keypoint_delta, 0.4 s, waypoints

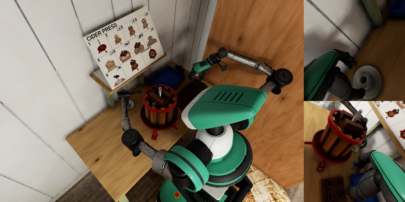R 269 872 825, -9 100 0, -98 -9 -15, 39, tips 15 19 125, 24 73 125, 6 74 126, -10 41 66, -22 39 60. L -199 1104 840, 0 100 1, 27 1 -96, 59, tips 15 -10 124, 23 -84 126, 6 -84 125, -10 -41 66, -21 -39 59. Base. Camera 1168, -1 80 60, 100 1 0

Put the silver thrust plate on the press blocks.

R500500500504500501496499499t500499500i500501501m500501500r500500500l500500500 L502540497499500496498500505t500500500i500500500m500500500r500500500l500500500 B500500500
